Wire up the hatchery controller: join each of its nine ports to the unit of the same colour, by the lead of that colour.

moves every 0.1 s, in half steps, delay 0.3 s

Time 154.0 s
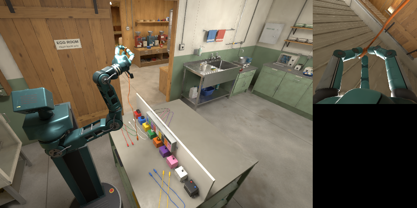C534 R457552459503468595400500503016t500485652i514508652m485508651e444637406

R529544506497502500500i497496498m499497500
R545568509494502500500i497496498m499497500
R555584510494502500500i497496498m500497500
R560592509494502500500i497496498m500497500
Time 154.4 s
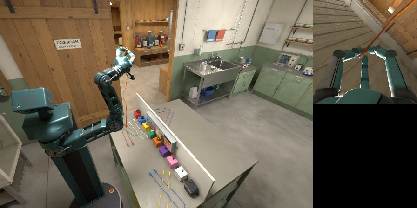C534 R460557460504469595400500504016t500485652i515508652m486508651e445641407

R559594511493502499500i497496498m500497500
R558594510493502499500i497496498m500497499
R552588510494502500500i497496498m500497499
R543582508494500500500i497496498m500497499
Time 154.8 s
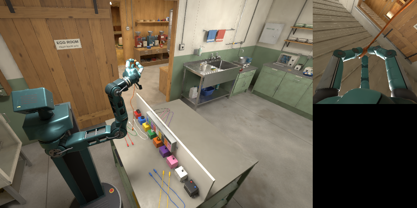C534 R472576462505473596400500505016t500485652i515508652m486508652e449658407

R530570505494500500500i497496498m499497500
R514554499i497496498m499497500
R501538498i497496498m499497500
R495524496i497496498m500497499
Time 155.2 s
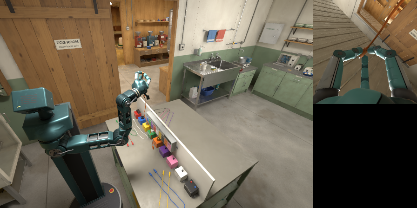C534 R482594464506477597400500506016t500485652i515508652m486508651e449672406

R496516499i497496498m500497499
R498512499i497496498m500497499
R498510499i497496498m499497500
R498508499i497496498m499497500
